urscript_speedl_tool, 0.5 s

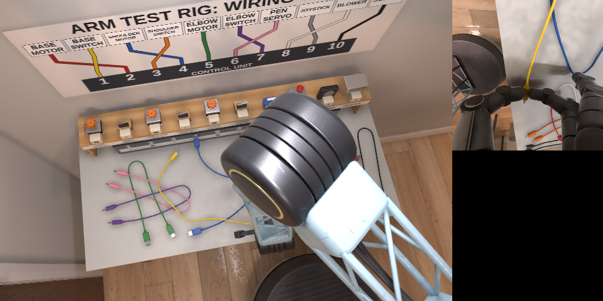R 141 1130 120, 10 98 19, -13 -18 98, 4, tips 0 -18 158, 30 94 176, 0 10 160, -30 94 176. Base. Camera 1157, 0 96 30, 100 0 0

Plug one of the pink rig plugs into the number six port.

speedl(in_tool([-0.001, -0.003, 0.023, -0.02, 0.03, 0.00]), a=5)
rq_move(244)
set_thumb([0.000, -0.020, 0.010])
set_index([0.000, -0.002, 0.000])
set_middle([0.000, 0.032, 0.018])
set_ring([0.000, -0.002, 0.000])
set_base([0.000, 0.000, 0.000])
